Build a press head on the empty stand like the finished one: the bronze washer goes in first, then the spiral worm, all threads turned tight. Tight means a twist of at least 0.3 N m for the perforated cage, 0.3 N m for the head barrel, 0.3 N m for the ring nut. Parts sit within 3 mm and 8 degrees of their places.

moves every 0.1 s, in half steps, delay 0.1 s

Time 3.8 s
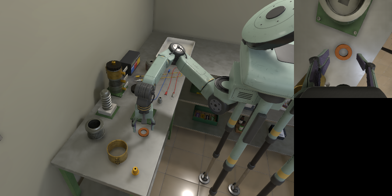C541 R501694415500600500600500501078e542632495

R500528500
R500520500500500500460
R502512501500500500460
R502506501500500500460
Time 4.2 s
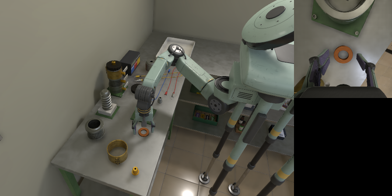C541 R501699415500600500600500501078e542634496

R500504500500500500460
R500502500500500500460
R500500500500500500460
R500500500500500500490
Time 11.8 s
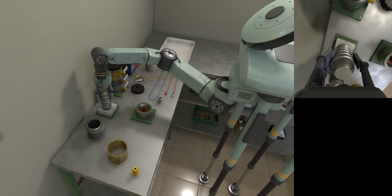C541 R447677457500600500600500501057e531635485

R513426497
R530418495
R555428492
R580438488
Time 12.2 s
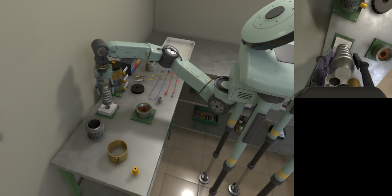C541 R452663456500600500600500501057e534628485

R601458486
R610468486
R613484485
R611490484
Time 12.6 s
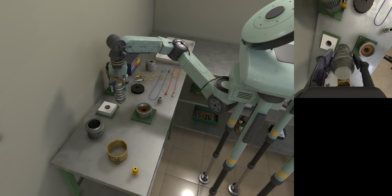C541 R474659453499600501600501502057e549624497

R606498484
R601502486
R583502490
R564500492
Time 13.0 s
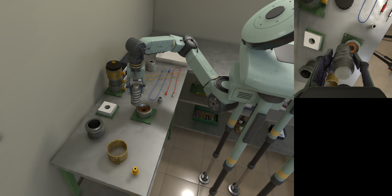C541 R494661450499600501600501502057e562624505

R541496494
R523494494
R513492497
R507490499
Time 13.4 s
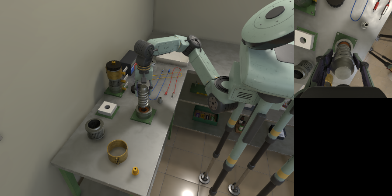C541 R500663449500600500600500502057e566625507

R504488500
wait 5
R503486499
hold
hold
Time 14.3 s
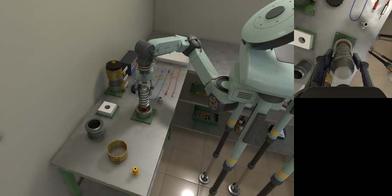C541 R501663449500600500600500502057e566625507

hold
R502498501
R502510501
R504516502
R503516499
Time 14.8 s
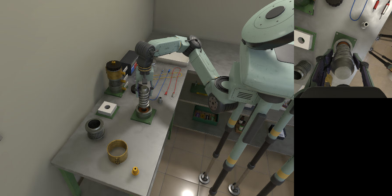C541 R501665449500600500600500502057e566626508

R503514499
R503512499
R502512501
R500510500
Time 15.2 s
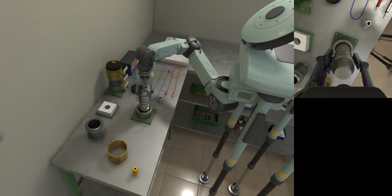C541 R501670449500600500600500502057e566629509

R501508498
R501502498
R503496499
hold
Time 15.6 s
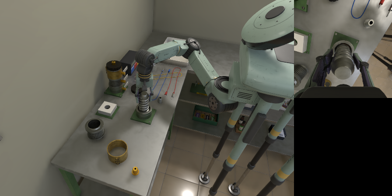C541 R501674449500600500600500501057e566630510

R502496501
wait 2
R502504501500500500520
R502500501
R502498501
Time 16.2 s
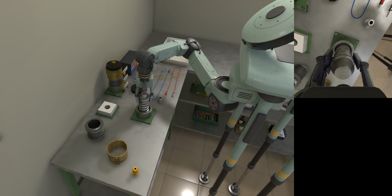C541 R501674449500600500600500501059e566630510

hold
hold
hold
hold
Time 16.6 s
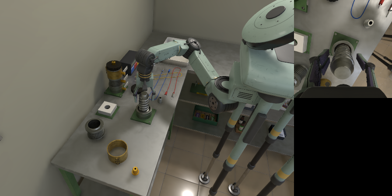C541 R501674449500600500600500501077e566630510

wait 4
R498500499
hold
hold
hold
R502480501500490500533
R500454500500476500500
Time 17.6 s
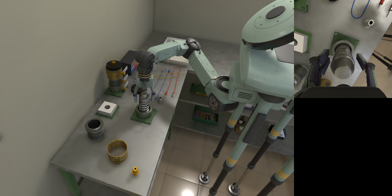C541 R501674449500600500600500501077e566630510

R489420495500458500500
R476402486500446500500
R446408469500436500500
R420434451502434501500
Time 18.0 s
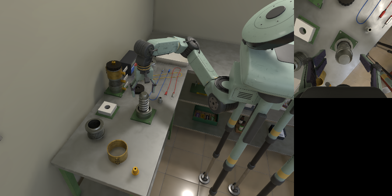C541 R499659448500600500596500528099e562627506

R398476440503432499500
R392510435502432501500
R392536435500432500500
R396552435499432502500e426510425
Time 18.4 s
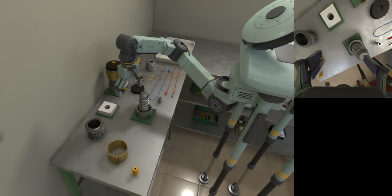C541 R477653435501600500567500574110e537628488

R400562436501432503500e437510426
R399568438500430504500e436524423
R399574438501430503500
R405574444501434503500
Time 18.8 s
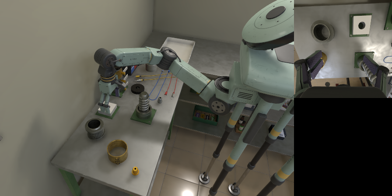C541 R457665422501600500525500597110e523632472

R420566449501442503500
R441550461501456503500
R461532476500470504500
R476518486498484504500
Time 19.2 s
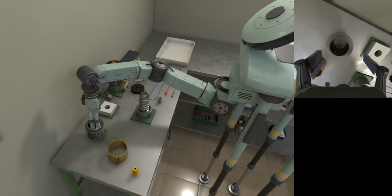C541 R442677413501600500487500599110e516638458

R487510494499492502500
R493506496
hold
R498500499
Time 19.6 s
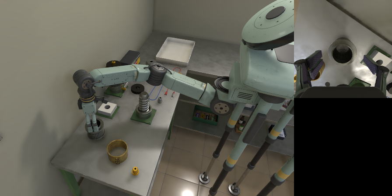C541 R439679412500600500481500598110e515639456

hold
hold
R500518500
R500536500
R500550500
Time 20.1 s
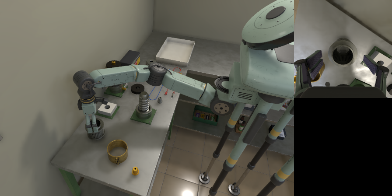C541 R439682411500600500482500598110e515641457

R501548498
R501536498
R500522500500500500460
R499510502500500500460
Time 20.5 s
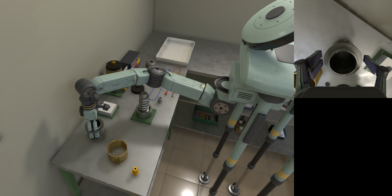C541 R439690411500600500482500598110e514644459

R500506500500500500460
R500502500500500500460
R500500500500500500460
R500500500500500500460
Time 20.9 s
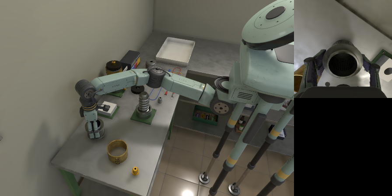C541 R439691411500600500482500598091e514645459

R500500500500500500490
R500500500500500500490
R500500500500500500490
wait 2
R502490501
R507478504500498500500
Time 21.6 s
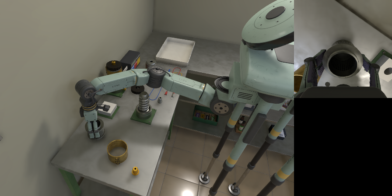C541 R439691411500600500482500598090e515645459

R524454514500496500500
R543430526499494502500
R558408536499492502500
R565404539500490500500
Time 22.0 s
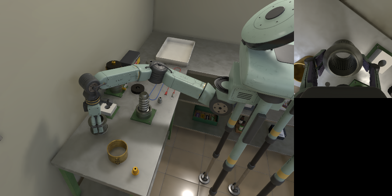C541 R447680416499600500478500597090e519639467

R568404539501490498500
R570406539500490500500
R567406540500490500500
R569406541500490500500
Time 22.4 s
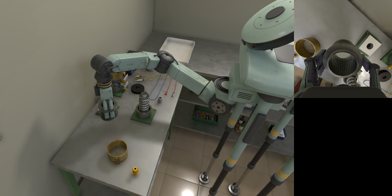C541 R461662424499600500471499596090e528631478

R571408542499490497500
R575414542499490497500
R581430548500490500500
R588448551500490500500
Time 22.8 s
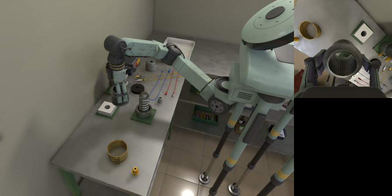C541 R476647433499600500464500593090e538624487

R596472555500490500500
R594492554499490497500e571510567
R582504546499490497500e565514557
R563506536e562502542
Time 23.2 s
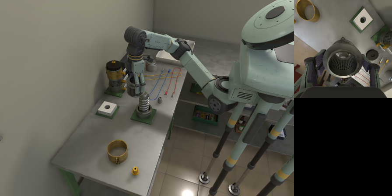C541 R495645444499600500457500590090e552626500

R540504522501496498500e550490525
R524500514e536484513
R513496504500498500500e519490507
R505494503e510494503
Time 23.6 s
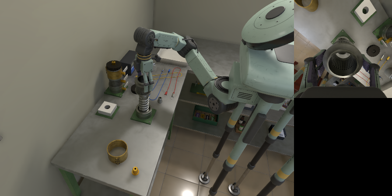C541 R501647447500600500455500590090e560625504

R502492501
hold
hold
hold
R503508499500496500500
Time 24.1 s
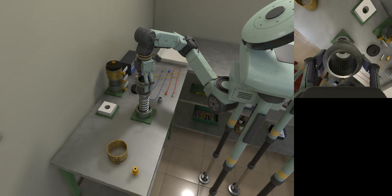C541 R501647448500600500455500589090e560624504

R503526499500492500500
R503536499500490500500
R501534498500490500500
R501536498500488500500
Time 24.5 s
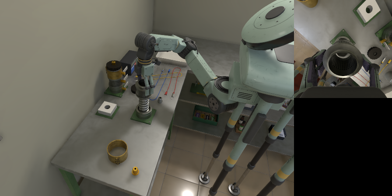C541 R501654447500600500450500587090e560628506

R500540500500488500500
R502544501500488500500e502524510
R502548501500490500500e513512511
R503552499500494500500e520500510
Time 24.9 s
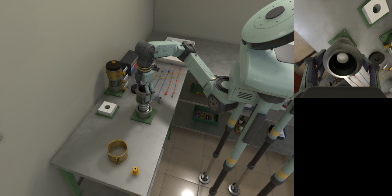C541 R501666447500600500443500582090e560635508

R502550501e516502508
R502540501e508508506
R500526500e502512505
R500516500e502510505
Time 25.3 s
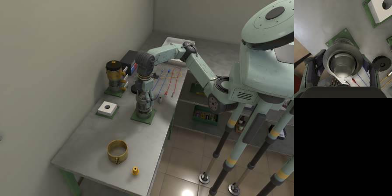C541 R501676447500600500442500581090e562637510

R501508498e501504503
R503502499e500500500
R502502501e502500501
Re502502501
hold
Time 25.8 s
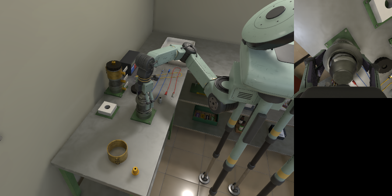C541 R501678447499600500442499581090e562637510

hold
hold
R502502501500528500500
R502502501500560500500
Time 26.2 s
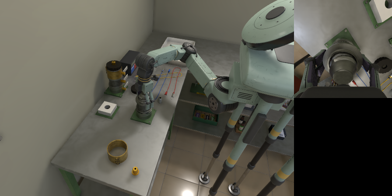C541 R501678447499600500447499585090e563637510

R502502501500592500500
R502502501498612499500e520454492
R502502501498622499500
R501502503498622499500e512476495
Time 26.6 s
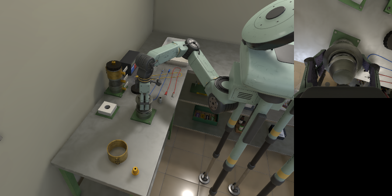C541 R501678447500600500518500598090e566628509

R501502503498624499500e505490498
R501502503500624500500e501504503
R501502503500624500500
R499502502500622500500e502502501
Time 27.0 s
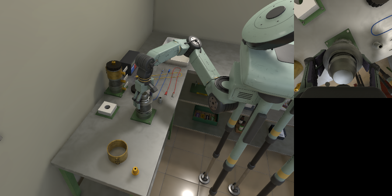C541 R501678447500600500587500549090e567626508

R501502503500622500500e501506503
R501502503500622500500e501506503
R501502503500622500500e501504503
R501502503500624500500e502498501
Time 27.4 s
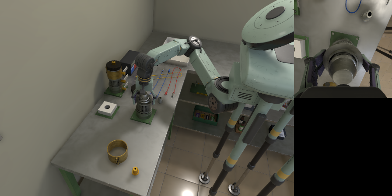C541 R501678447500600500594500465090e567627508

R501502503500622500500e499504502
R501502503500624500500e502502501
R501502503500620500500e500504500
R501502503500624500500e499506502
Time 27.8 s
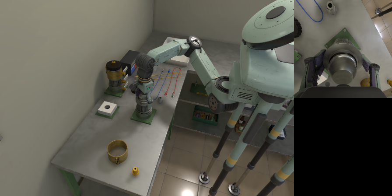C541 R501678447500600500533500406090e567627508

R501502503501622498500e500498500
R501502503501622498500e499504502
R501502503500624500500e502500501
R501502503500624500500e499504502
